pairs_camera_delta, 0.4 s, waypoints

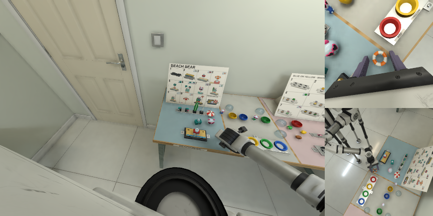R 376 198 644, 41 33 85, 63 57 -53, 59. Base. Head 19 47. Camera 1425, 0 -68 -73

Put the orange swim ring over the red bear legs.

position x=+1 y=+1 z=+2 rotation rx=+0.1 ry=+0.1 rz=+0.0 grip=-40 | base forward=+0 left=+0 turn_left=+0.0
